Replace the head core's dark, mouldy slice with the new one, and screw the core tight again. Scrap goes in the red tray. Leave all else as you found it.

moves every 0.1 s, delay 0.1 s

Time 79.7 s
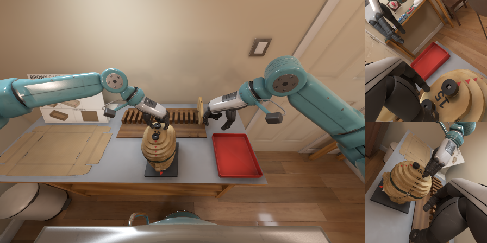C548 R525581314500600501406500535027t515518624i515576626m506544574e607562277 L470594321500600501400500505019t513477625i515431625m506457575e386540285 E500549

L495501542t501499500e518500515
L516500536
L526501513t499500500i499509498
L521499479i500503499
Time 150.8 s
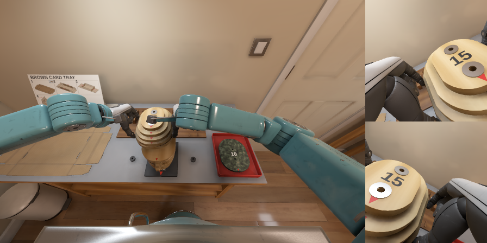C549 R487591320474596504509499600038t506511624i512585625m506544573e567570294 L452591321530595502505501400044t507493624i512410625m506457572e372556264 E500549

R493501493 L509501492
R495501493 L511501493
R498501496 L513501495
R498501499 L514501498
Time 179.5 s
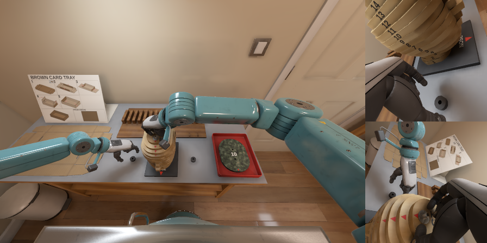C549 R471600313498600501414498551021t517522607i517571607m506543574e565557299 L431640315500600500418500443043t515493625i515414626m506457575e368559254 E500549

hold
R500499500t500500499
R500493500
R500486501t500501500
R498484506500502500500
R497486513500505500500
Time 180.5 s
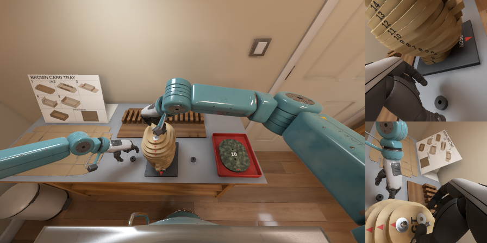C549 R469593321498600501420497560020t517522606i517571607m506543574e562554300 L431640314500600500418500443043t515493625i515414626m506457575e368559254 E500549

R498500507500503500500
hold
R500500500
hold
R500501500
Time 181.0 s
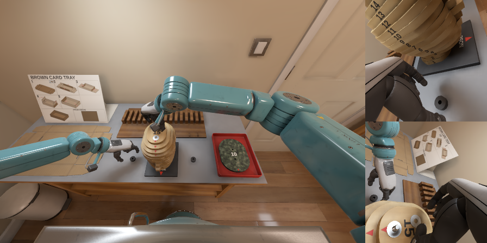C549 R468593323498600501422497562020t517522606i517571607m506543574e561554300 L431640315500600500418500443043t515493625i515414626m506457575e368559254 E500549

R499504500500500499500
R499507500499500498500
R499509500
R500510500
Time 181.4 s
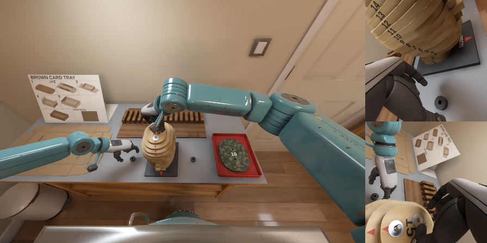C549 R468596323500600501422499562020t517522606i517571607m506543574e560555300 L431640315500600500418500443043t515493625i515414626m506457575e368559254 E500549

R500509500
R500507500
hold
hold
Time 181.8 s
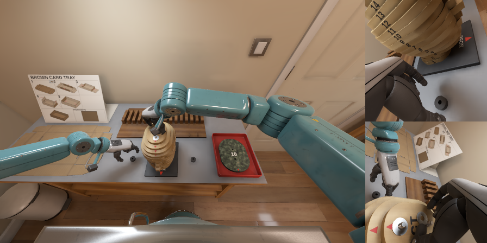C549 R468599323500600501422499562020t517522606i517571607m506543574e560556300 L431640314500600500418500443043t515493625i515414626m506457575e368559254 E500549

hold
R500501500
hold
R500501500
hold
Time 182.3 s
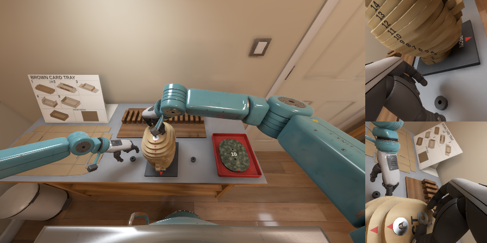C549 R468599323500600501422499562020t517522606i517571607m506543574e560556300 L431640315500600500418500443043t515493625i515414626m506457575e368559254 E500549

hold
R500501500
hold
R500501500
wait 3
R500501500
hold
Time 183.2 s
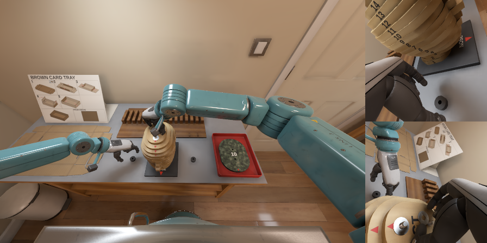C549 R468599323500600501422499562020t517522606i517571607m506543574e560557300 L431640315500600500418500443043t515493625i515414626m506457575e368559254 E500549

hold
hold
R500501500
hold
R500501500
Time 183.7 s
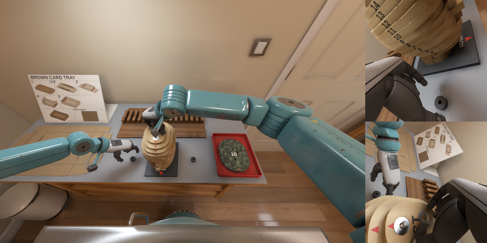C549 R468600323500600501422499562020t517522606i517571607m506543574e560557299 L431640315500600500418500443043t515493625i515414626m506457575e368559254 E500549

hold
hold
R500501500
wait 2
R501501500t500502500i500498500
Rt501505500i501495500
R500501500t500502500i500500501
Rt500502500i500499500m500500499
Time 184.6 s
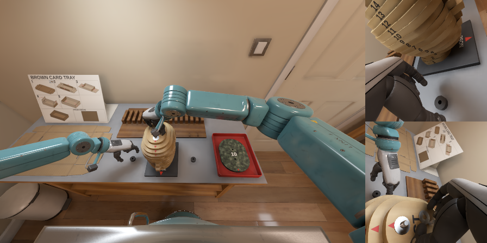C549 R468600323500600501422499562016t517525606i517569607m506543574e560557299 L431640315500600500418500443043t515493625i515414626m506457575e368559254 E500549

Rt500502499i500498499m500500497
hold
Rt500502499i500497499m500500497
Rt500502500m500500497
Ri500498500m500500497
Rm500500497
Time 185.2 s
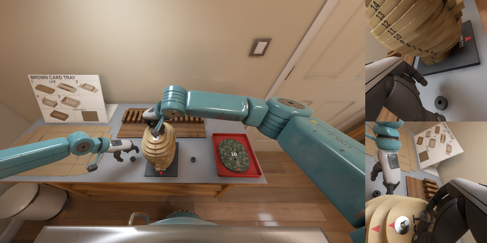C549 R468601323500600501422499562012t517528605i518566606m506543570e560557299 L431640315500600500418500443043t515493625i515414626m506457575e368559254 E500549

Rt500502500i500498500m500500497
Ri500498500
Rt501502500i500498500m500501498
Rt501502500i500498500
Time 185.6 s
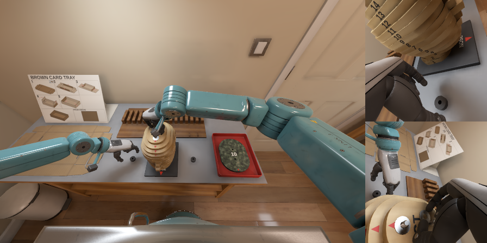C549 R468600323500600501422499562009t517530606i518564606m506544566e560557299 L431640315500600500418500443043t515493625i515414626m506457575e368559254 E500549

Rt501503500
Rt500503499i500497499
hold
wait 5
R500497500
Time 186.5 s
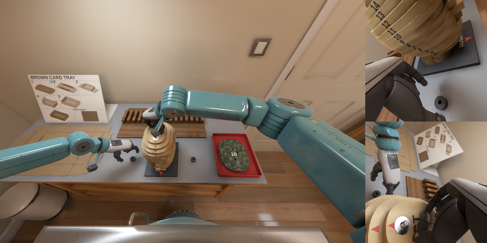C549 R468600323500600501422499562009t517530606i518564607m506544565e560557299 L431640315500600500418500443043t515493625i515414626m506457575e368559254 E500549

R500493500
R500490500e501492502
R500490500e500491502
R500490500
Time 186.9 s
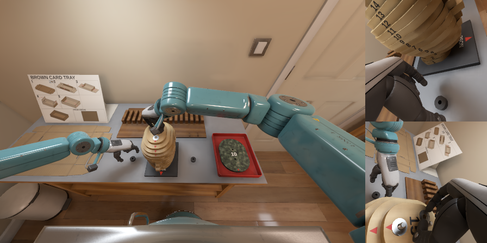C549 R468597323500600501422499562009t517530606i518564607m506544565e560555300 L431640314500600500418500443043t515493625i515414626m506457575e368559254 E500549

R500491500
R500495500
hold
hold
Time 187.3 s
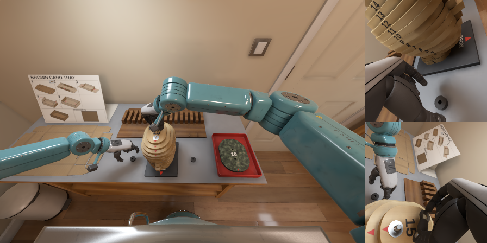C549 R468595323500600501422499562009t517530606i518564607m506544565e560553300 L431641315500600500418500443043t515493625i515414626m506457575e368559254 E500549

R503500504
R506501507
R507503507
R506504505
R503504503
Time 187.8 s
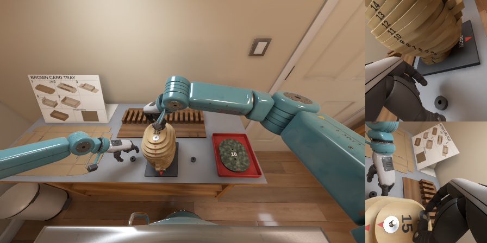C549 R470595326500600501422499562009t517530606i518564607m506544565e562554300 L431641315500600500418500443043t515493625i515414626m506457575e368559254 E500549

R501503502
hold
hold
hold
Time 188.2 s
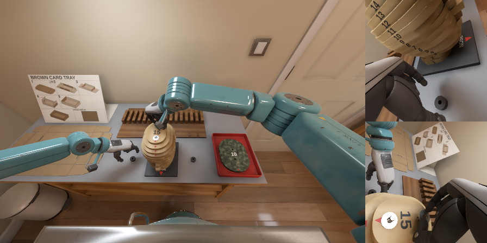C549 R471596326500600501422499562009t517530606i518564607m506544565e562554300 L431641315500600500418500443043t515493625i515414626m506457575e368559254 E500549

R500501499
R501503499
R501504499
R500505500
R500505500
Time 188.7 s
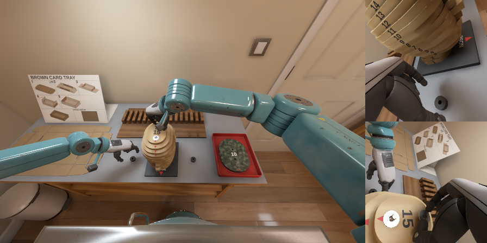C549 R471598326500600501422499562009t517530606i518564607m506544565e563555300 L431641315500600500418500443043t515493625i515414626m506457575e368559254 E500549

R500505500
R500505500
R500504500
R500502500
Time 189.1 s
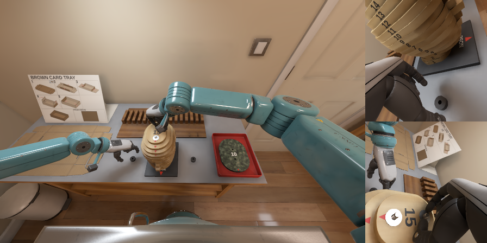C549 R471600326500600501422499562009t517530606i518564607m506544565e563556299 L431641315500600500418500443043t515493625i515414626m506457575e368559254 E500549

R500501500
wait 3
Rt500501500i500499500
Rt500499500i500501500
Rt500498500i500502500
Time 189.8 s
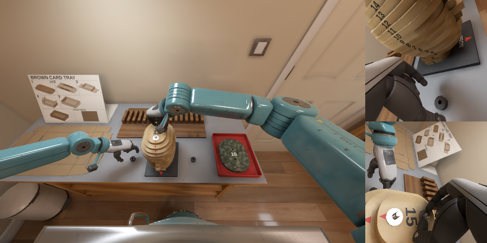C549 R471600326500600501422499562009t517530606i518564607m506544565e563556299 L431641315500600500418500443043t515493625i515414626m506457575e368559254 E500549

Rt500497500i500503500
Rt499493500i499506500m500499504
Rm500500506
Ri499504500m500499507
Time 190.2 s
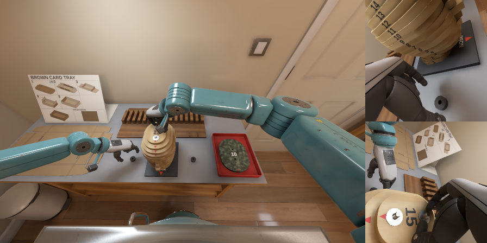C549 R471600326500600501422499562016t517525606i517569607m506544567e563556299 L431641315500600500418500443043t515493625i515414626m506457575e368559254 E500549

Rm500500505
Rm500500503
hold
Rm500500501
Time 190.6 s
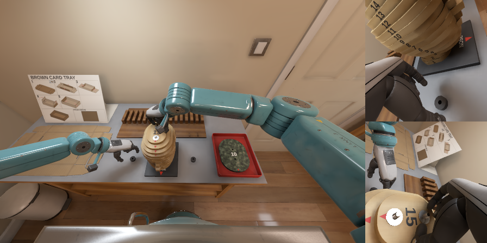C549 R471600326500600501422499562020t516523606i517571607m506544574e563556299 L431641315500600500418500443043t515493625i515414626m506457575e368559254 E500549

R500499500
R500492500
R501483500
R504476498
R508474496500499500500
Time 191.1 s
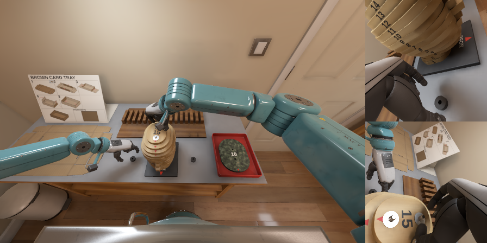C549 R472594326500600501422499562020t516523606i517571607m506544574e563553300 L431641315500600500418500443043t515493625i515414626m506457575e368559254 E500549

R512477494499497500500
R514481493499496499500
R513485493
R510488495500498500500
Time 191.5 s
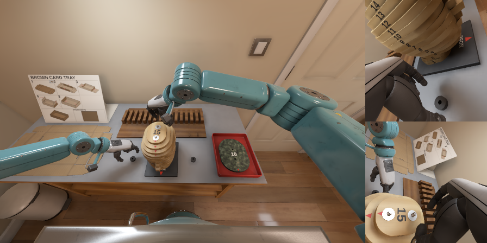C549 R477586323500600500419500559020t516523606i517571607m506544574e568549300 L431641315500600500418500443043t515493625i515414626m506457575e368559254 E500549

R505494497e507494500
R502498499
hold
hold
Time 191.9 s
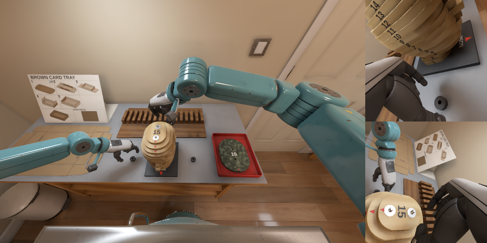C549 R478584322500600500418500558020t516523606i517571607m506544574e570547300 L431640314500600500418500443043t515493625i515414626m506457575e368559254 E500549

Ri500500501
Rt501498504i499504506
Rt501489514i498514515
Rt502477517i498526515
Rt498470511i500527508
Rt499477503
